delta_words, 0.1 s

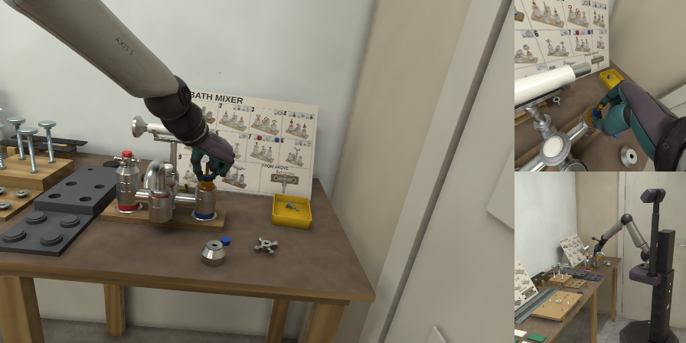R -79 281 659, -14 95 28, 86 -3 51, 7, tips 15 30 123, 16 59 125, 7 45 63, -10 42 56, -22 41 51. Base. Camera 407, 4 36 93, 99 -12 0

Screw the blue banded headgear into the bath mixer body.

R left 3 down 1 near 1 cw 23 tipright 1 close 7t502512497i502487496m500500500r500500500l501499501 B500500500
